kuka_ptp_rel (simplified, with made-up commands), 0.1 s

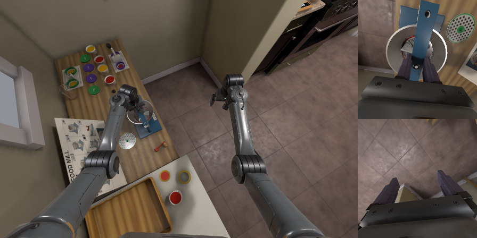R joints 32 -1 -1 63 -5 -95 7, 608 -220 270, 0 0 -100, 0 100 0, 94. L joints 31 5 2 51 -24 -82 50, 586 268 184, -1 0 -100, -49 87 0, 29. Torso joints 729. Base. Camera 216 2 1013, 36 2 -93, 4 -100 0

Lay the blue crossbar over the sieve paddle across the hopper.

L: PTP_REL {A1 0.11, A2 0.08, A3 -0.26, A4 -0.65, A5 0.22, A6 0.58, A7 -0.09}
L: GRIP(0.0)
